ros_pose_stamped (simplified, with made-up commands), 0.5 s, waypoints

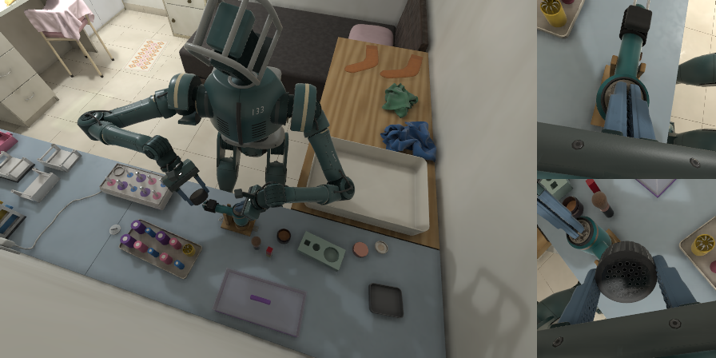R 365 -118 232, 32 52 -79, 76 -64 -12, 57. L 365 19 169, -9 -62 -78, -99 14 0, 3. Base. Camera 735 160 1005, -52 -5 -85, -12 99 1
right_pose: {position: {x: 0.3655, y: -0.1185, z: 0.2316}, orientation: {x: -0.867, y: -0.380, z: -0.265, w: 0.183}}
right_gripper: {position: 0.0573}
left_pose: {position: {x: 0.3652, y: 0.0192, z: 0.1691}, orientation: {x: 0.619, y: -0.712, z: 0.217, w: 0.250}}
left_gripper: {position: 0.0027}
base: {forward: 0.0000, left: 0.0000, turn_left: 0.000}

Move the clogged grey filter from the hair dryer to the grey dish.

right_pose: {position: {x: 0.3657, y: -0.1185, z: 0.2316}, orientation: {x: -0.867, y: -0.381, z: -0.264, w: 0.182}}
right_gripper: {position: 0.0474}
left_pose: {position: {x: 0.3787, y: 0.0556, z: 0.1952}, orientation: {x: 0.669, y: -0.677, z: 0.202, w: 0.231}}
left_gripper: {position: 0.0000}
